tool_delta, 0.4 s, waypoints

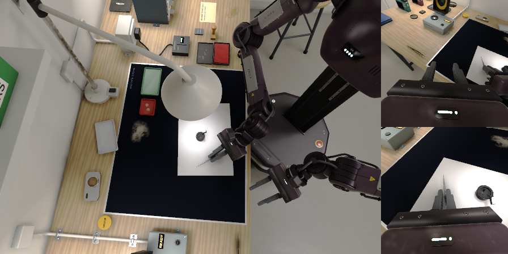R 88 957 220, -67 65 -36, -47 0 88, 8. L 221 863 75, -74 57 -35, -43 0 90, 42. Camera 1754, 0 94 34, 100 0 0

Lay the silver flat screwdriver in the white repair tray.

R500499500500501499495 L500500500
